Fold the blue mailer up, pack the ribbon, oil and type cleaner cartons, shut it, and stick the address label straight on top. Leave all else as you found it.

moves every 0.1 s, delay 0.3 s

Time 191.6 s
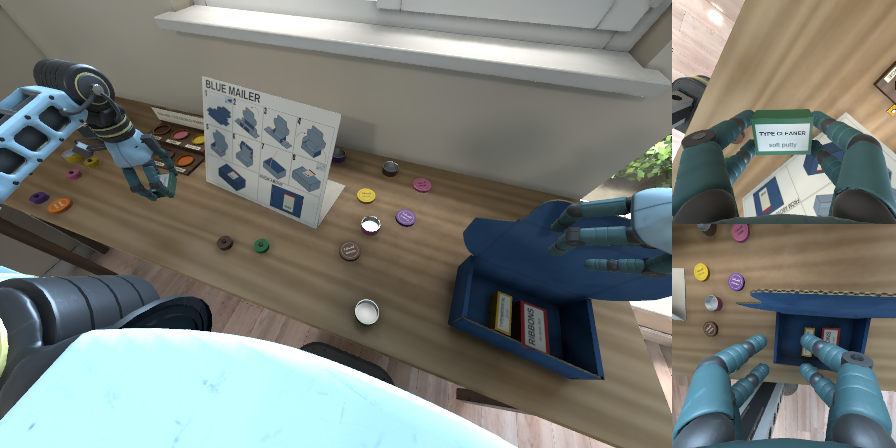C556 R587572290494595530592517465034t519475631i519525631m481525631r481475631e627542210 L407602347498600501479499598054t518534631i519463631m481464631r481535631e382559276 E520555

L580498480499512498500
L580499480499512499500
L580499479500512499500
L580499479500512499500e529478547
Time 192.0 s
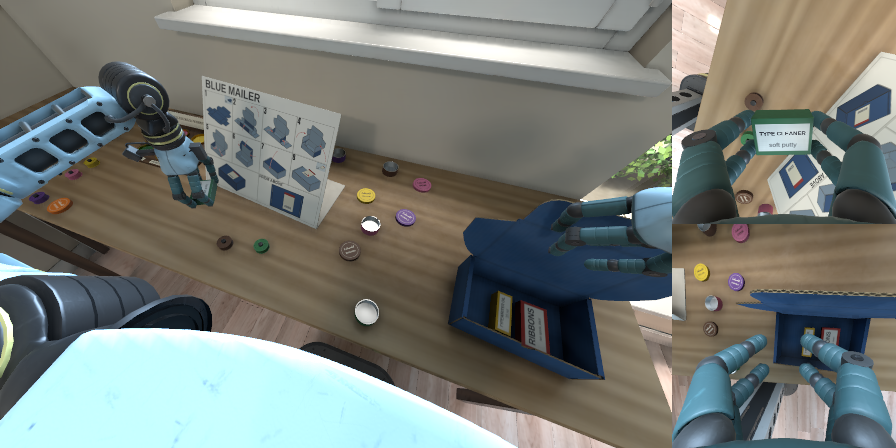C556 R587572290494595530592517465034t519475631i519525631m481525631r481475631e627542210 L434601341499600501493499600054t518534631i519463631m481464631r481535631e384555284 E520555

L580498479499512498500e536474549
L579498480499512498500e546472550
L579498480499512499500e554473549
L579499480500512499500
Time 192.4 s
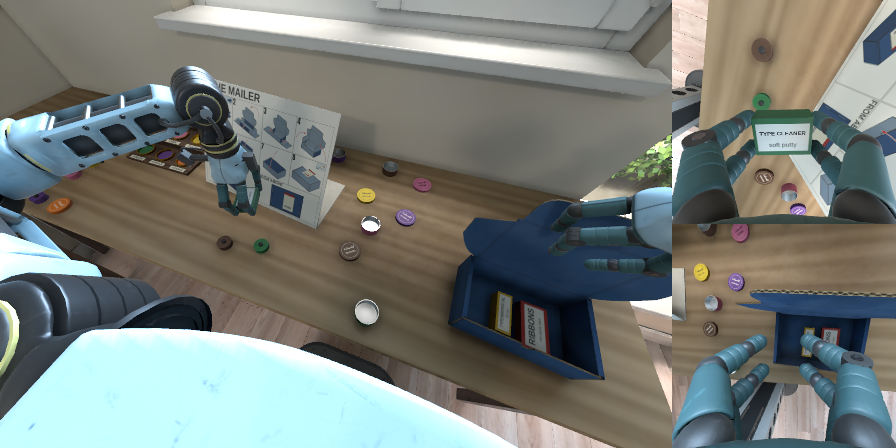C556 R587572290494595530592517465034t519475631i519525631m481525631r481475631e626542210 L458601335499600501505499600054t518534631i519463631m481464631r481535631e394548300 E520555

L580499480500512499500
L579499479500512498500
L575499480499511498500
L567499482499510498500
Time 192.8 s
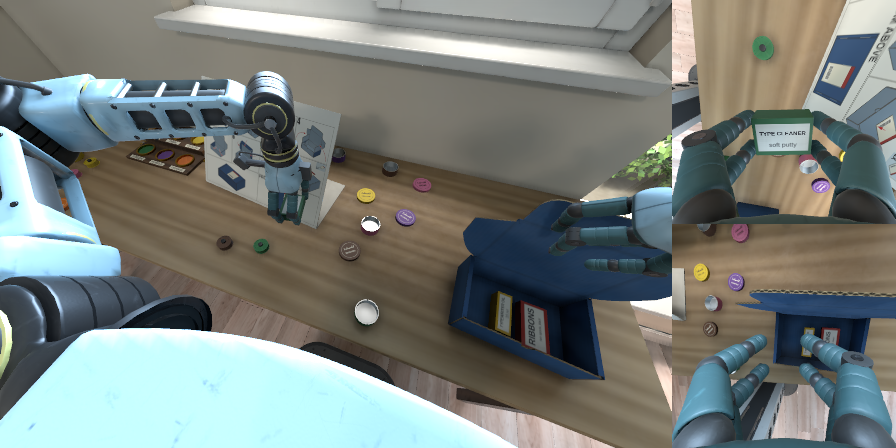C556 R587572290494595530592517465034t519475631i519525631m481525631r481475631e626542210 L485600329498600501519500598054t518534631i519463631m481464631r481535631e414540316 E520555

L550499486500507499500e549495511
L531499491500505499500e531496505
L514499495e515496501
hold
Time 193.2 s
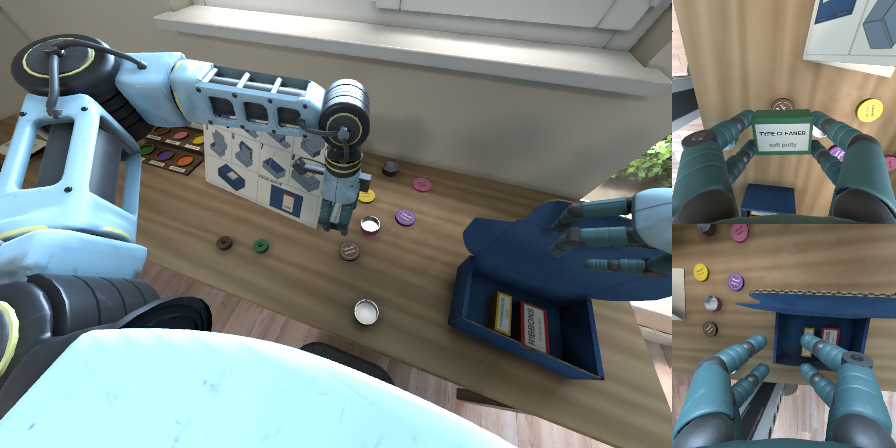C556 R587572290494595530592517465034t519475631i519525631m481525631r481475631e626542210 L511600323499600500533500594054t518534631i519463631m481464631r481535631e436537324 E520555

hold
L499500499500500499500
hold
B500499500
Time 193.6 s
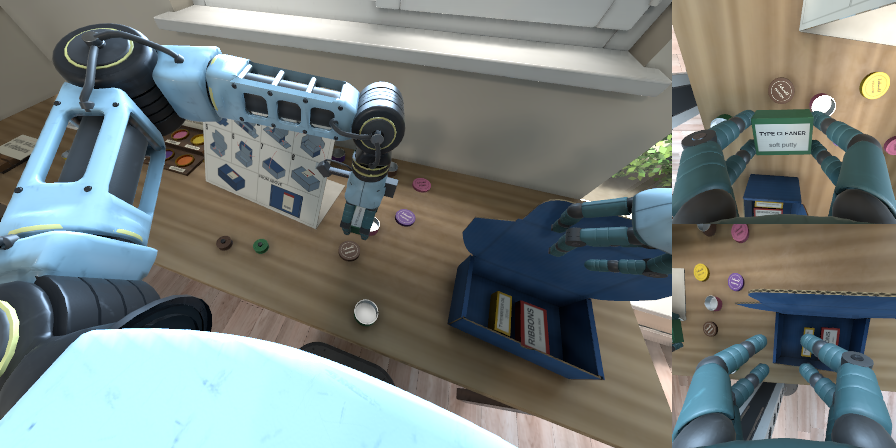C556 R587572290493595530592517466034t519475631i519525631m481525631r481475631e626542210 L515600322499600500535500594054t518534631i519463631m481464631r481535631e440536324 E520555

B498494499
B495484497
L501499498 B491471494
B487460492
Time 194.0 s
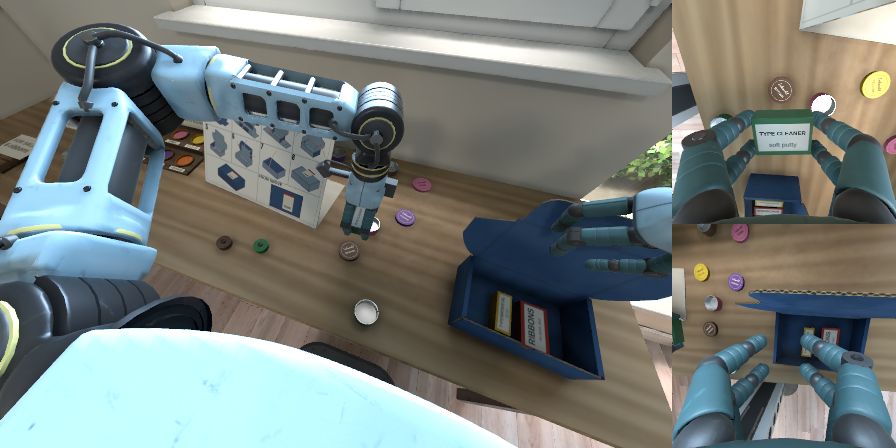C556 R587572290494595530592517465034t519475631i519525631m481525631r481475631e627542210 L516600322500600500535500594054t518534631i519463631m481464631r481535631e440536324 E520555

B484451490
B482444489
B480439488
B479437488
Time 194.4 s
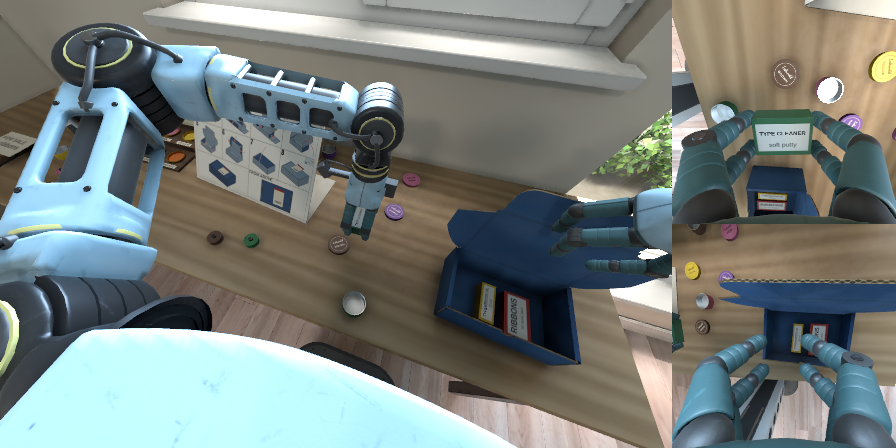C556 R587572290494595530592517465034t519475631i519525631m481525631r481475631e626542209 L516600321500600500535500594054t518534631i519463631m481464631r481535631e440536324 E520555

B479437487
B481440488
B483445489
B485453490
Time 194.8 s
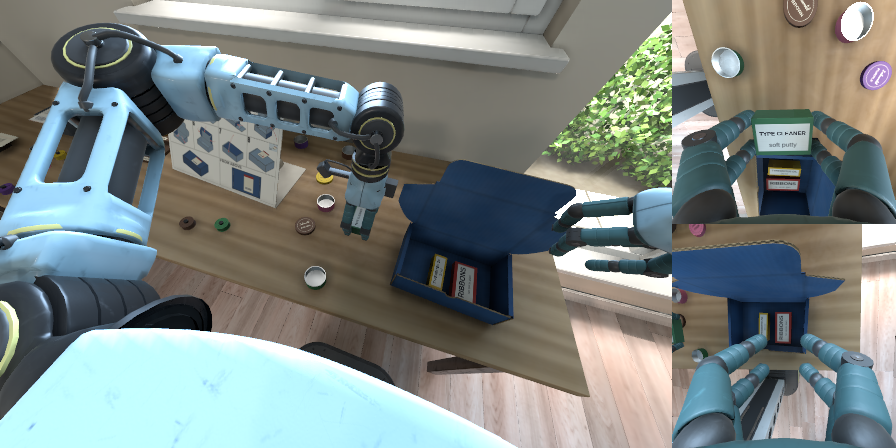C556 R587572290493595530592517466034t519475631i519525631m481525631r481475631e629542207 L516600322500600500535500594054t518534631i519463631m481464631r481535631e443536322 E520555

B488462492
B491473494
B495485497
hold
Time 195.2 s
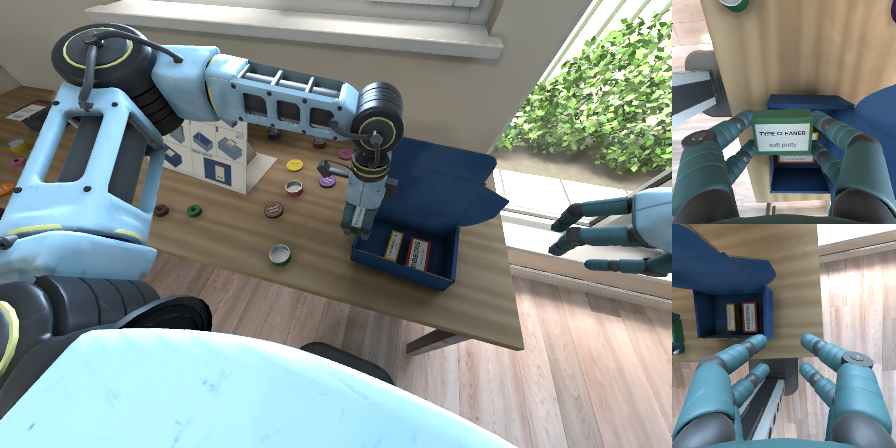C556 R586572291493595530592518466034t519475631i519525631m481525631r481475631e626542210 L515600322500600500535500594054t518534631i519463631m481464631r481535631e440536324 E520555

hold
hold
hold
hold
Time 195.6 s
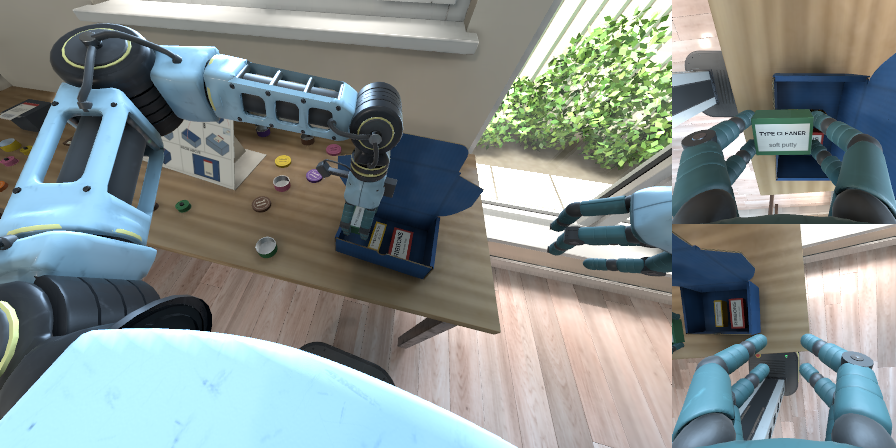C556 R586572291493595530592517466034t519475631i519525631m481525631r481475631e625542211 L515600322500600500535500594054t518534631i519463631m481464631r481535631e438536325 E520555

hold
hold
hold
L504511516
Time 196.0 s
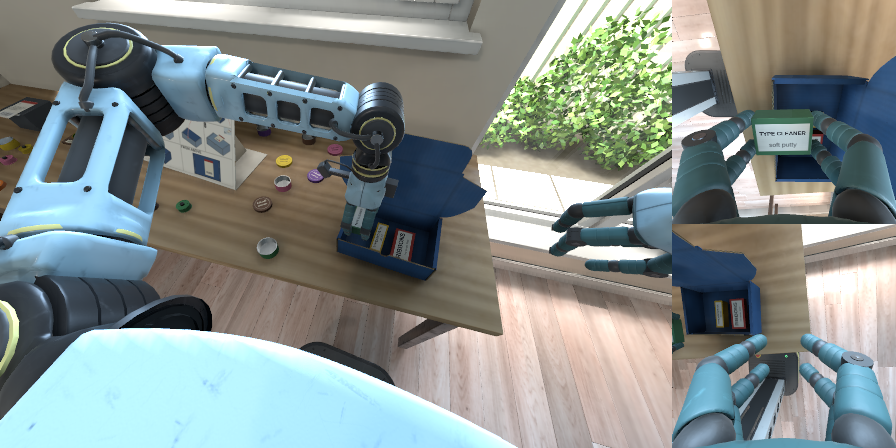C556 R587572290493595530592517466034t519475631i519525631m481525631r481475631e626542210 L516600322500600500535500594054t518534631i519463631m481464631r481535631e439536324 E520555

L510522530
L513534539
L512538536
L507541524
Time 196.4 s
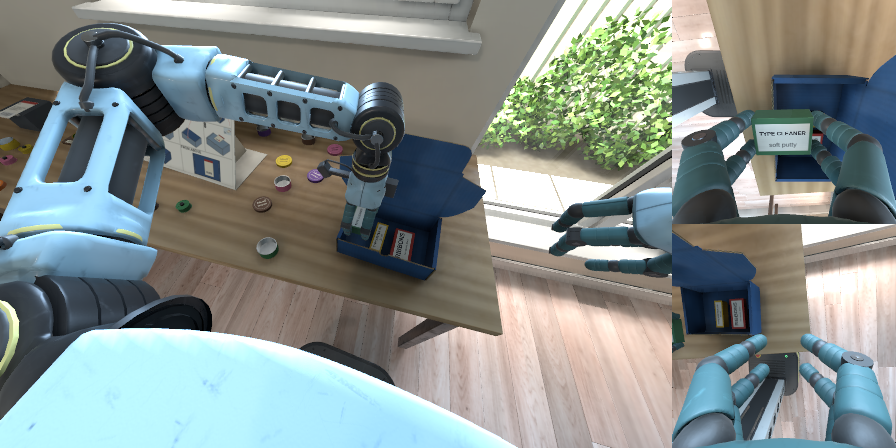C556 R587572290493595530592517466034t519475631i519525631m481525631r481475631e626542210 L517602324500600500535500594054t518534631i519463631m481464631r481535631e441538325 E520555

L503541511
L500540502
L499537499
L499532499
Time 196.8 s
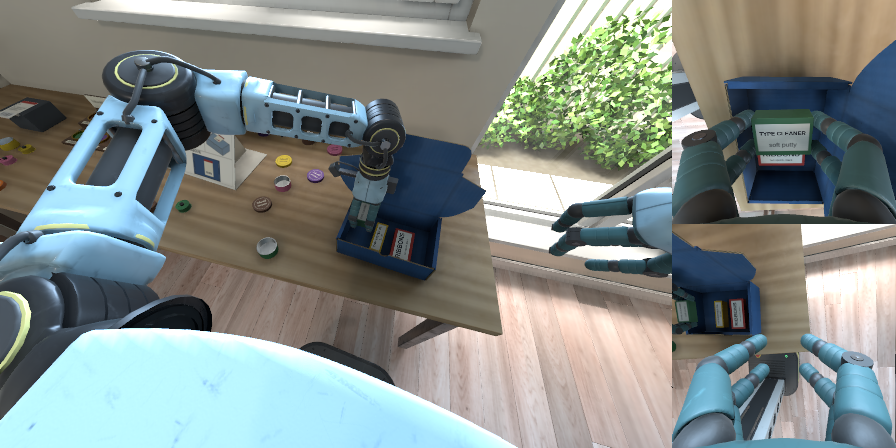C556 R587572290493595530592517466034t519475631i519525631m481525631r481475631e626542210 L520615335499600499535501594054t518534631i519463631m481464631r481535631e446545326 E520555

L499527500
L499520500
L499515499
L499509499
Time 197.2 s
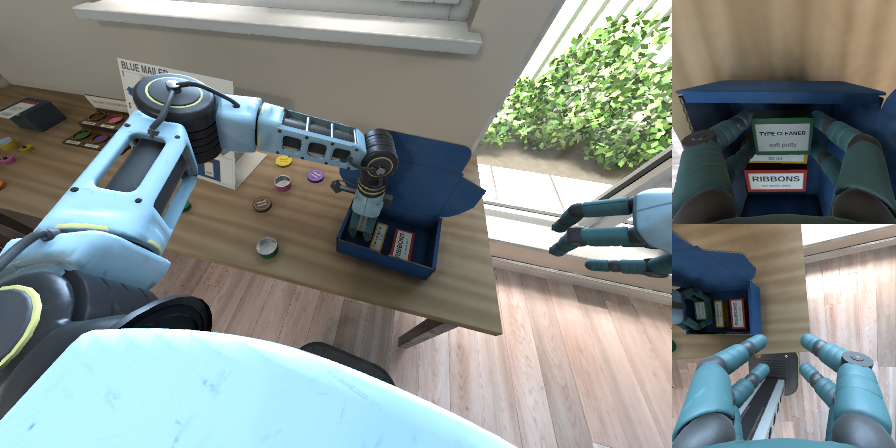C556 R587572290493595530592517466034t519475631i519525631m481525631r481475631e626542210 L521628336500600500535500594054t518534631i519463631m481464631r481535631e448551327 E520555

hold
hold
hold
Lt500496500i500507499m500507499r500493499
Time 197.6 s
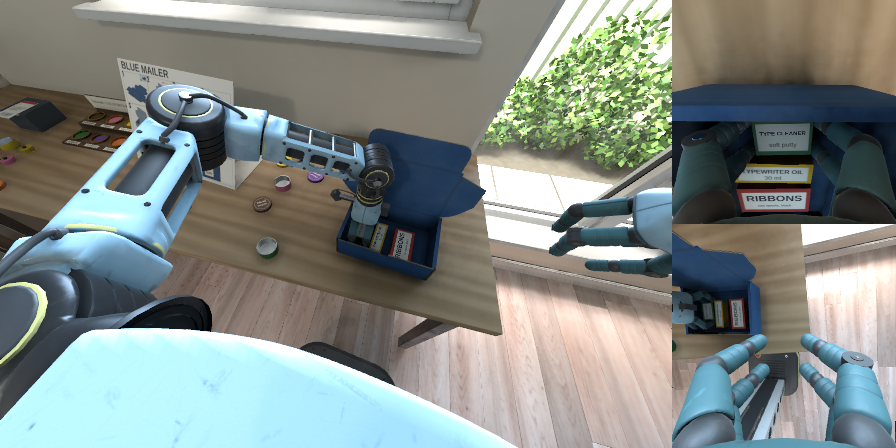C556 R587572290493595530592517466034t519475631i519525631m481525631r481475631e626542210 L521633336500600500535500594054t518534631i519463631m481464631r481535631e449553327 E520555

Lt500499500i500499500m500500499r500499500
Lt500502500i500498500m500498500r500502500
Lt500504500i500496500m500496500r500504500
Lt500505500i500496500m500496500r500505500
Li500497500m500497500
Lt500503500i500501500m500499500
Li500501500
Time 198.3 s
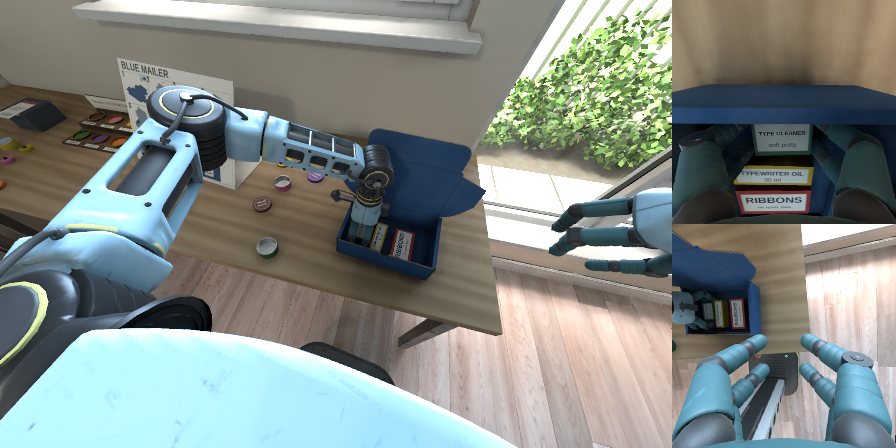C556 R587572290493595530592517466034t519475631i519525631m481525631r481475631e626542210 L521633336500600500535500594060t518537631i519460631m481461631r481537631e449553327 E520555

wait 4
L498500500
hold
hold
hold
L499483499
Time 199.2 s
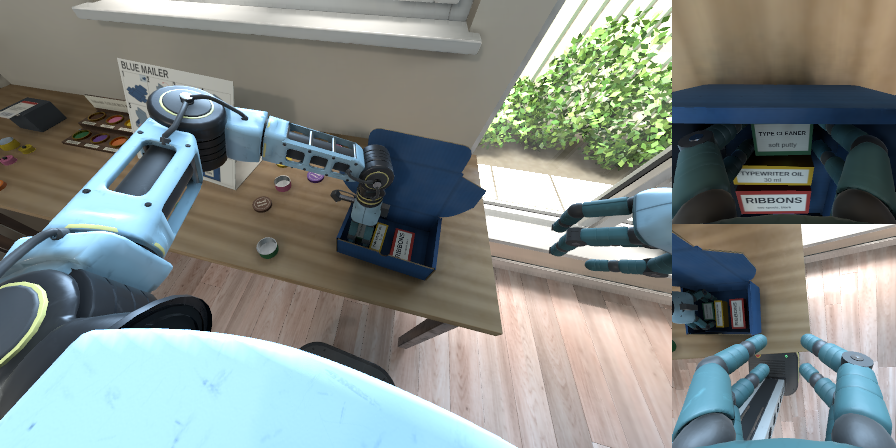C556 R587572290493595530592517466034t519475631i519525631m481525631r481475631e626542210 L520633336500600500535500594065t518540631i519459631m481459631r481540631e448553327 E520555

L499468499e496482499
L498455499
L496452499
L489451496
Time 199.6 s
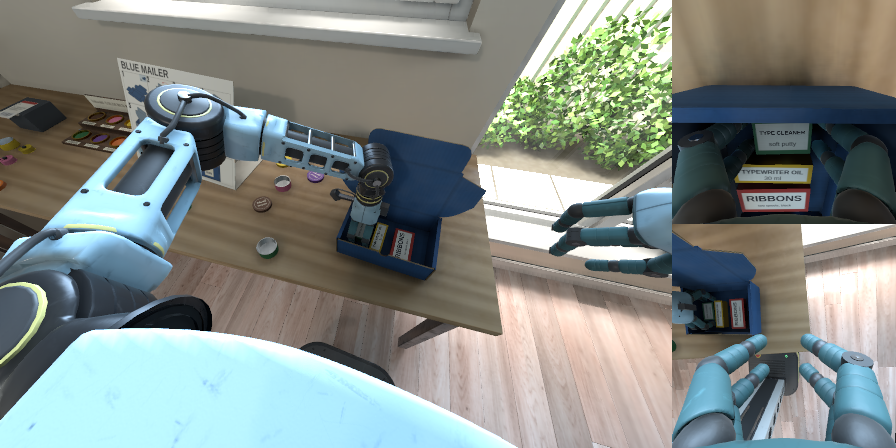C556 R587572290493595530592517466034t519475631i519525631m481525631r481475631e626542210 L520627336500600500535500594065t518540631i519459631m481459631r481540631e448550327 E520555

L481452492
L480463492
L485476494
L493489497
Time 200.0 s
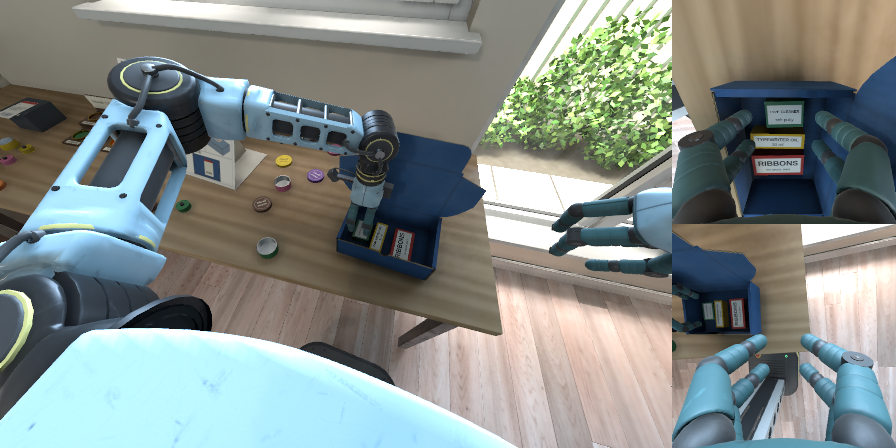C556 R587572290493595530592517466034t519475631i519525631m481525631r481475631e626542210 L517612335500600501535499594065t518540631i519459631m481459631r481540631e442542326 E520555

hold
L499499499
hold
hold
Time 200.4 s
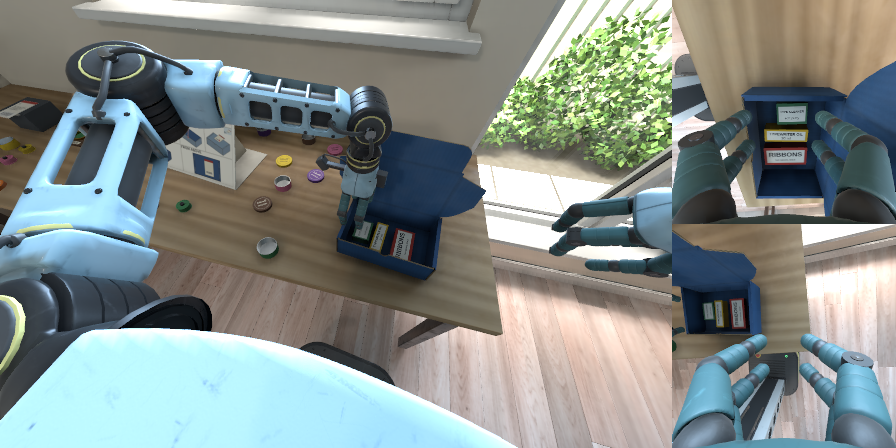C556 R587572290493595530592517466034t519475631i519525631m481525631r481475631e626542210 L514606333500600500535500594065t518540631i519459631m481459631r481540631e439540325 E520555

hold
R495512506496514506500t500494500i500506500m500505500r500494500 L483497507498500494500t500494500i500506500m500507500r500494500
R491524512491528512500t500482500i500518500m500517500r500482500 L467495515496500489500t500488500i500512500m500513500r500488500
R486534517487538516500t500479500i500521500m500521500r500479500 L453494521495500484500t500488500i500512500r500488500
R485535519486540517500 L450494523494500483500t500488500i500512500m500512500r500488500
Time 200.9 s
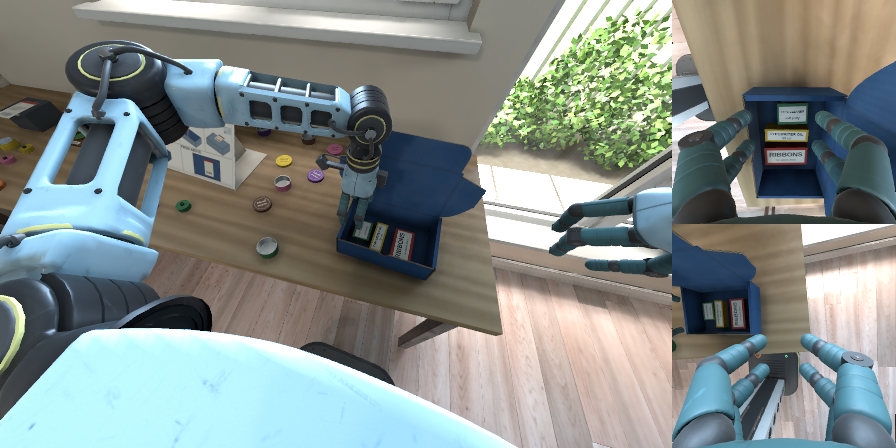C556 R586573291493595530591518463036t519474631i519526631m481526631r481474631e626542211 L513606334501600500535500594063t518539631i519460631m481460631r481540631e437540325 E520555

R486536518486541517500 L451494523494500483500t500497500i500504500m500504500r500496500
R487536517487541517500e499498523 L454493524494501483500t500489498i500517496m500517496r500483496
R488536517487542517500e498499523 L462493530495501483500t500497499i500505499m500504499r500496499
R488536517487541518500e498501520 L473493538495501483500t500488497i500518495m500517495r500483495
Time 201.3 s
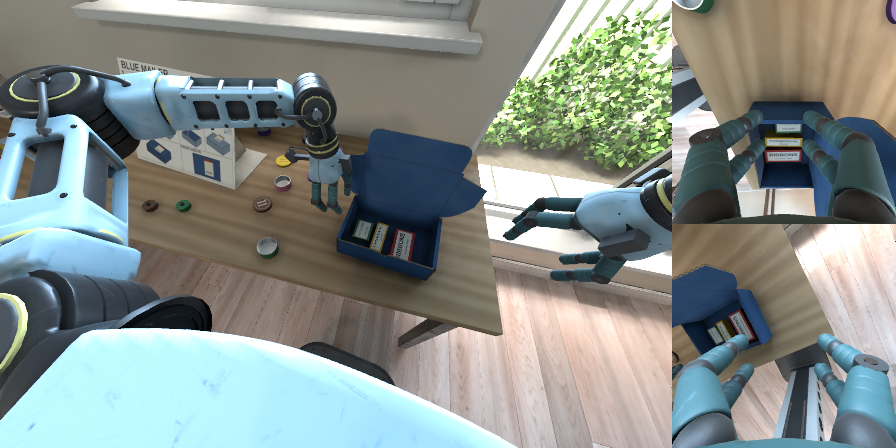C556 R582585297485597518559524423076t519454631i519545632m481545632r481455631e627541219 L498603341521598493535499594037t518526631i519472631m481473631r481527631e415545318 E520555

R488536518487542518500 L490494544495500484500t500502502i500497502m500496502r500503502
R487537518487541518500 L505495545495500486500t500503502i500496502
R484538520488538516500 L519498536497500489500m500492503e524503517
R481538520489533514500 L527500523498500492500e526501517
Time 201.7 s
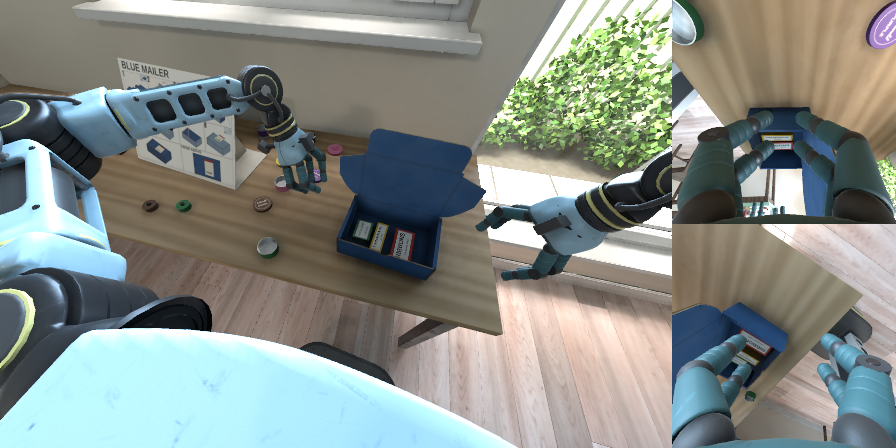C556 R577598303472595513510516402078t519453631i519547631m481547631r481453631e626541227 L488601353540590486535498593016t518517629i519485629m481485628r481515628e406550313 E520555

R477533520493522509500 L530502508
R476528518497512505500 L529504497r500501500
R482522513 L528504491
R490519507 L528505489
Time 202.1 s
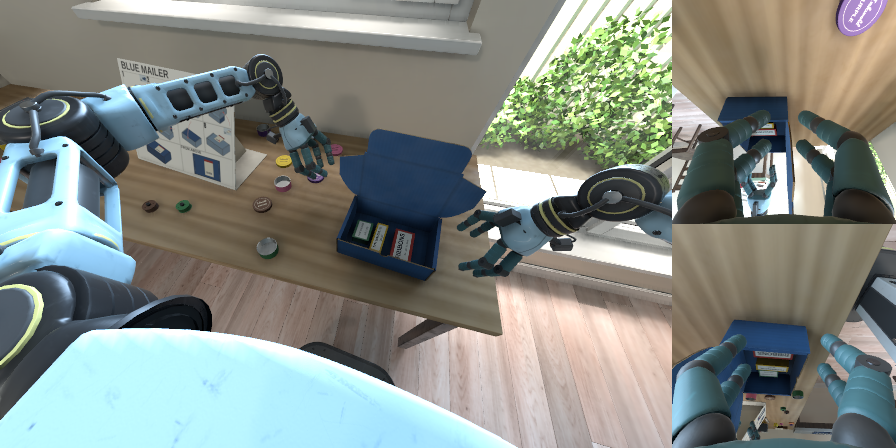C556 R570612311461591513467499406078t519453631i519547631m481547631r481453631e624543235 L497601363550585483536498593029t518523631i519478631m481477631r481522631e414551318 E520555

R496516502 L527504488
R499514499 L524504489
R500510499 L517502492
R500511499 L511502496
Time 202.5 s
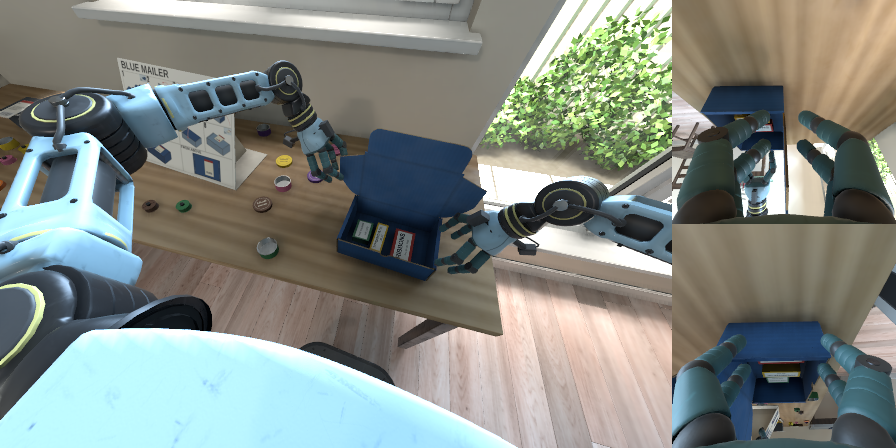C556 R566618314460591514465499406078t519453631i519547631m481547631r481454631e623545242 L505603360550585483535498594029t518523631i519478631m481477631r481523631e419551320 E520555

Rm500501500
hold
Rr500499501
Rm500500501 L501500500
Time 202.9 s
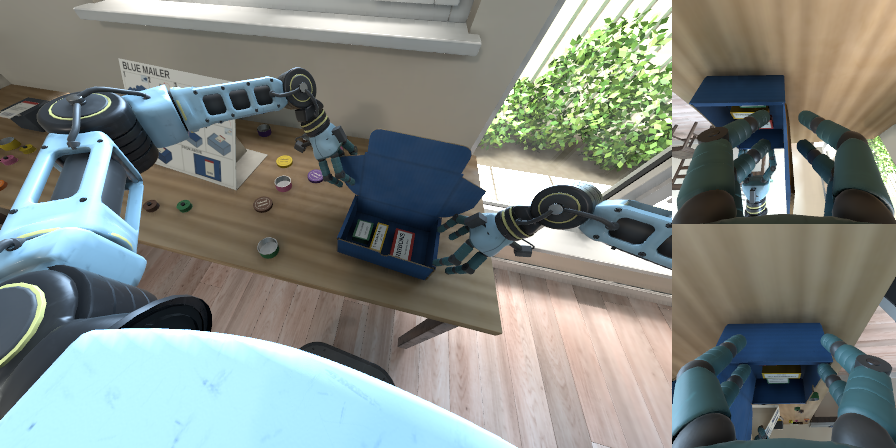C556 R566619315459590515465500406078t519453631i519547631m481547630r481454630e623546242 L510604359550585483535498594029t518523631i519478631m481477631r481523631e422551322 E520555

hold
hold
Rr500498501
Rm500500502 L501500500
L502500500
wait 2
Rr500497501
hold
